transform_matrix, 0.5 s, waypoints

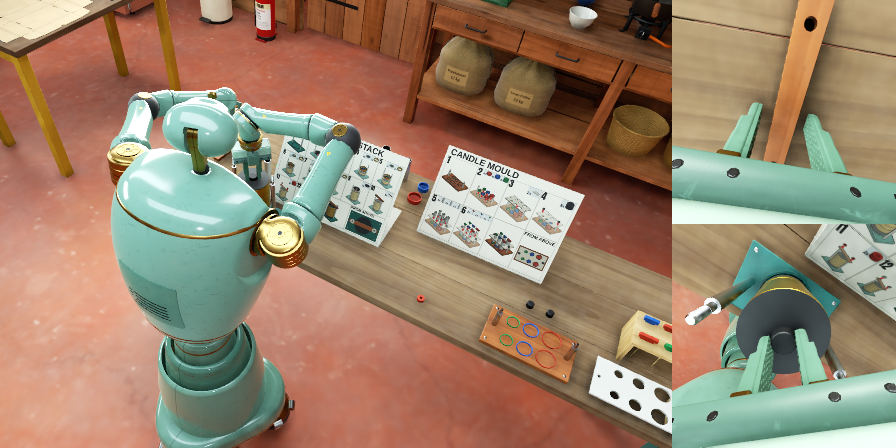R 369 58 185, 0 0 -100, 72 -70 0, 25. L 597 337 14, 1 1 -100, -6 -100 -1, 46. Base. Camera -584 -692 1290, 61 29 -74, 49 -87 7
right matrix: 0.699 0.715 0.002 0.369 0.715 -0.699 -0.003 0.058 -0.001 0.003 -1.000 0.185; gripper: 0.025
left matrix: 0.998 -0.063 0.010 0.597 -0.063 -0.998 0.007 0.337 0.009 -0.008 -1.000 0.014; gripper: 0.046
base: 0.000 0.000 0.000

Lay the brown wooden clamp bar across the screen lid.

right matrix: 0.699 0.715 0.002 0.368 0.715 -0.699 -0.003 0.058 0.000 0.004 -1.000 0.183; gripper: 0.000
left matrix: 0.998 -0.063 0.010 0.597 -0.063 -0.998 0.007 0.336 0.010 -0.008 -1.000 0.014; gripper: 0.000
